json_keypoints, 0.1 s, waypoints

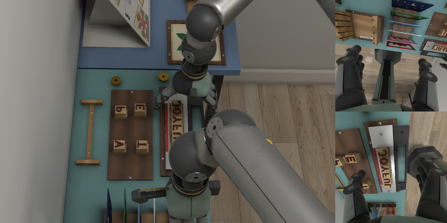R 425 -391 74, 3 -1 -100, -100 8 -4, 122, tips 0 -71 145, 23 69 147, 0 69 147, -23 69 147. L 485 -28 250, 0 0 -100, 0 -100 0, 126, tips 0 76 145, 23 -74 147, 0 -74 147, -23 -74 147. Base. Camera 597 361 1214, -9 -54 -84, -99 9 5
{"right": {"points": [421.3, -389.0, 194.2, 496.2, -396.4, 76.8, 354.7, -385.1, 71.8], "thumb": [0.0, -71.0, 145.3], "index": [23.0, 68.7, 146.8], "middle": [0.0, 68.8, 147.3], "ring": [-23.0, 69.1, 146.9]}, "left": {"points": [485.5, -28.1, 370.3, 485.1, -101.0, 250.2, 485.1, 45.1, 250.5], "thumb": [0.0, 75.7, 144.9], "index": [23.0, -74.1, 146.5], "middle": [0.0, -74.1, 146.5], "ring": [-23.0, -74.1, 146.5]}, "base": [0.0, 0.0, 0.000]}

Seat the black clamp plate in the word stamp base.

{"right": {"points": [384.1, -368.5, 192.6, 452.4, -374.3, 77.6, 334.5, -365.3, 68.3], "thumb": [0.0, -59.1, 145.4], "index": [23.0, 55.4, 146.8], "middle": [0.0, 55.7, 147.2], "ring": [-23.0, 55.8, 146.9]}, "left": {"points": [485.3, -28.0, 370.3, 485.1, -101.0, 250.3, 485.1, 45.1, 250.4]}, "base": [-0.1, 0.0, 0.000]}
